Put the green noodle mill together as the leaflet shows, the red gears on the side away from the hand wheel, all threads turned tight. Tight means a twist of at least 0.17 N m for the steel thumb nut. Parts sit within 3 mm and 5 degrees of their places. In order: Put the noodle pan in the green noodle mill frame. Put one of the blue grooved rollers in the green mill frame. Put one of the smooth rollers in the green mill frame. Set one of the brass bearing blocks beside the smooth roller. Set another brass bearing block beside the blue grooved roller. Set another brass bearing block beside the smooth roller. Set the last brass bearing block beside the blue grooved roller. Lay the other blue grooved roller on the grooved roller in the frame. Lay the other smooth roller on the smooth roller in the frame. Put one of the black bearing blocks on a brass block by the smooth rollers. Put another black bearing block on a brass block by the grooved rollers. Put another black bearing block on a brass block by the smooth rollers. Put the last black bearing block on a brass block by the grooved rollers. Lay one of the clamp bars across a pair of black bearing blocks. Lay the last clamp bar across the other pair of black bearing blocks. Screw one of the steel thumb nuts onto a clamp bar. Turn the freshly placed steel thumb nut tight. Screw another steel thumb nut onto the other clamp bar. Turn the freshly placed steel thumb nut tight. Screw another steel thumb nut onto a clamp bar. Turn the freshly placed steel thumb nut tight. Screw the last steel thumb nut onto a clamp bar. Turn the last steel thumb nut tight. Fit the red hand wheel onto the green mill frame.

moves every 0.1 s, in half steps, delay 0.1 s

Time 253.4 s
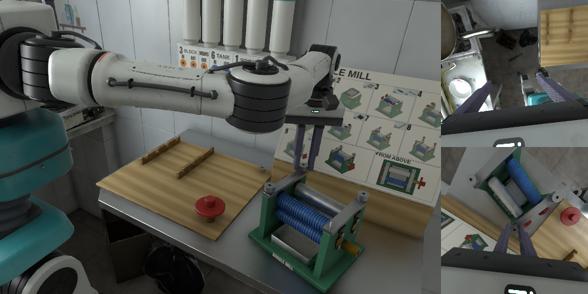C528 R556601420500600500400500507023e516534357 L370543490500600500588500452128e298498491

hold
hold
hold
R500500498500492500500
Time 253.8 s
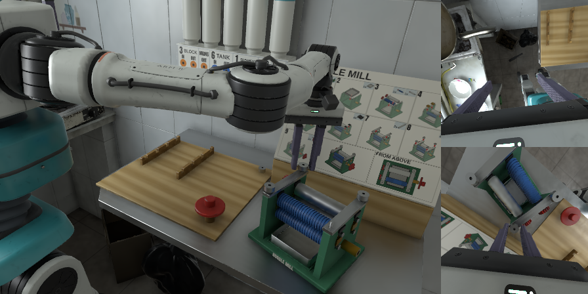C528 R556601421500600500400500507033e516534357 L370543490500600500588500452128e298498491

R500500498500450500500
R500500500500406500500
R500500500500388500500
R500500500500384500500
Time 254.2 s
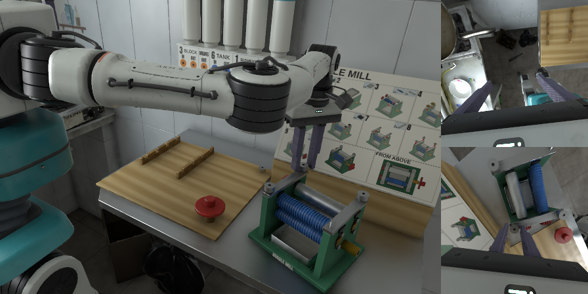C528 R556601420500600500409500459033e516534357 L370543490500600500588500452128e298498491

R500500500500384500500
R500500500500384500500
R500500500500382500500
R500500500500382500500
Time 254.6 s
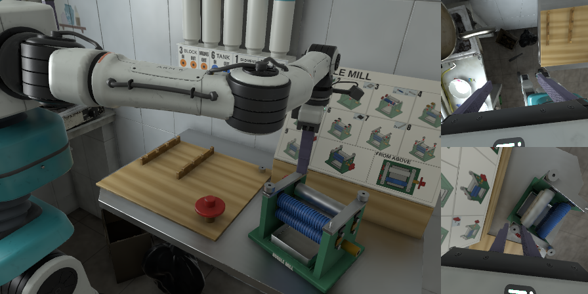C528 R556601420500600500475500403033e516534357 L370543490500600500588500452128e298498491

R500500500500384500500e500494498
R500500500500384500500
R500500500500384500500
R500502500500384500500
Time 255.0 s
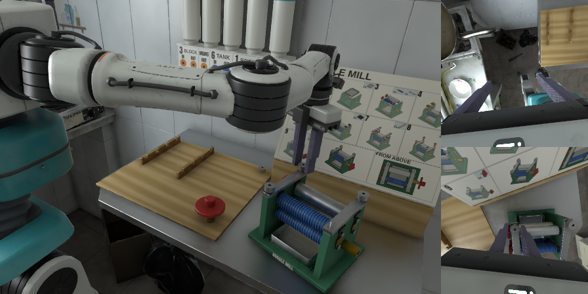C528 R556601420501600500569500427033e516534357 L370543490500600500588500452128e298498491

R500500500500384500500
R500500500500384500500
R500500500500382500500
R500500500500382500500
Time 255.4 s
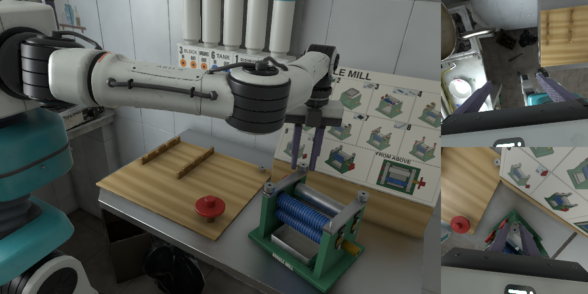C528 R556601421501600500600499509033e516534357 L370543490500600500588500452128e298498491

R500500500500384502500
R500500500500384502500e502494502
R500500500500384500500
R500498498500384498500
